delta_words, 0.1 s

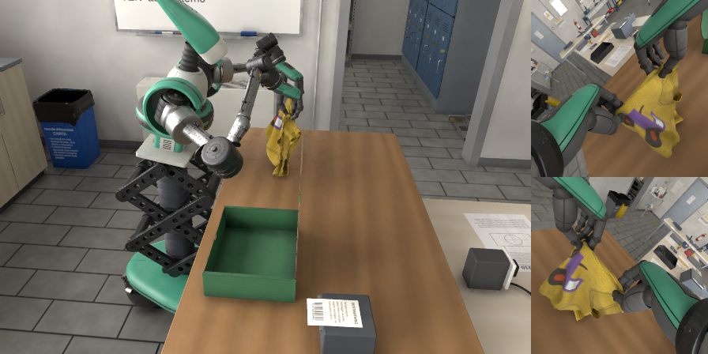R 82 548 1405, 2 99 11, 96 -5 29, 0, tips 19 45 121, 21 61 126, 4 59 126, -12 52 121, -28 54 109. L 95 542 1534, 1 99 -11, -89 6 46, 0, tips 15 -47 120, 23 -58 126, 3 -56 125, -12 -50 121, -28 -52 109. Base. Camera 1597, 0 49 87, 100 -1 0

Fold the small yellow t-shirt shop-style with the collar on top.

R right 6 up 17 away 19 tipright 1 close 1t498512495i500484494m500493497r500500500l500500500 L right 5 up 16 away 19 tipright 1t506470481i496526487m502511494r500500500l500500500 B500500500
